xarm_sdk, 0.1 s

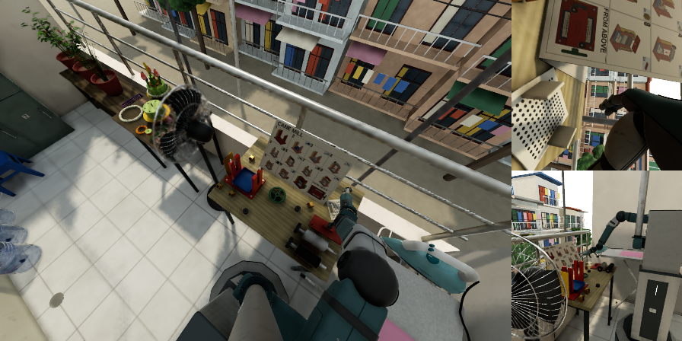R 136 722 63, 53 48 -70, -59 80 10, 96, tips 15 -23 117, 21 113 120, 4 114 121. Base. Head 125 61. Camera -98 227 895, -28 40 -87, 82 57 0
arm.set_servo_cartesian([135.9, 722.3, 63.4, 172.0, 44.9, -149.3])
arm.set_gripper_position(850)
arm.move_thumb(15.0, -22.8, 117.4)
arm.move_index(21.3, 113.3, 120.2)
arm.move_middle(4.2, 114.3, 121.5)
base.move(0.0, 0.0, 0.0)
head.move(125.0, 61.0)

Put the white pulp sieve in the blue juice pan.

arm.set_servo_cartesian([132.4, 719.0, 65.5, 165.3, 34.3, -161.1])
arm.move_thumb(15.0, -18.8, 119.4)
arm.move_index(21.3, 109.3, 122.2)
arm.move_middle(4.2, 110.3, 123.5)
head.move(124.9, 60.9)
